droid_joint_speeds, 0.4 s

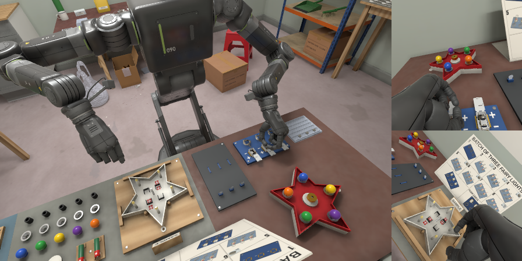R joints 78 88 -78 126 75 -54 23, 397 -329 952, 0 0 -100, 94 34 0, 17, tips 15 24 124, 15 69 125, 7 43 74, -10 40 66, -21 39 60. L joints 29 45 -46 117 15 -61 81, 487 157 823, 22 -39 -90, -96 -27 -12, 0, tips 17 -38 106, 19 -54 108, 7 -43 69, -10 -41 61, -21 -40 55. Torso joints 280. Base. Camera 817 -205 1420, -65 20 -74, 37 93 -8

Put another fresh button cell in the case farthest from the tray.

[0.00, 0.00, 0.00, 0.00, 0.00, 0.00, 0.00, 0.83, 0.000, 0.000, 0.000, 0.000, 0.000, 0.000, 0.000, 0.000, 0.000, 0.000, 0.000, 0.000, 0.000, 0.000, 0.000, -0.01, -0.01, -0.13, 0.05, -0.03, 0.21, -0.14, 1.00, 0.000, 0.000, 0.000, 0.000, 0.000, 0.000, 0.000, 0.000, 0.000, 0.000, 0.000, 0.000, 0.000, 0.000, 0.000, 0.001, 0.000, 0.000, 0.000]
